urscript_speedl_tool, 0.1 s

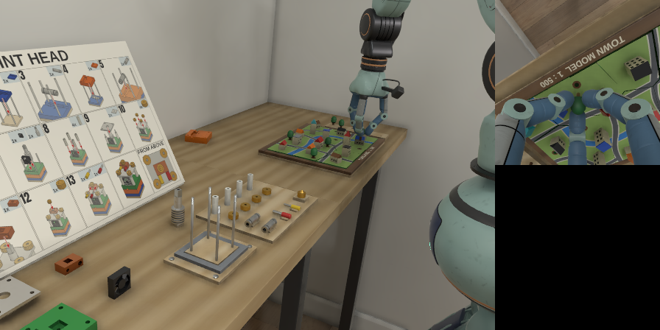R 310 314 1104, 0 100 0, -100 0 1, 12, tips 0 -13 146, 12 7 146, -12 7 147. Base. Camera 380, 2 36 93, 100 -7 0

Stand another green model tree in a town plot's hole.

speedl(in_tool([-0.004, -0.006, 0.008, 0.00, 0.00, 0.00]), a=5)
rq_move(255)
set_thumb([0.000, 0.000, 0.000])
set_index([0.000, 0.000, 0.000])
set_middle([0.000, 0.000, 0.000])
set_base([0.000, 0.000, 0.00])
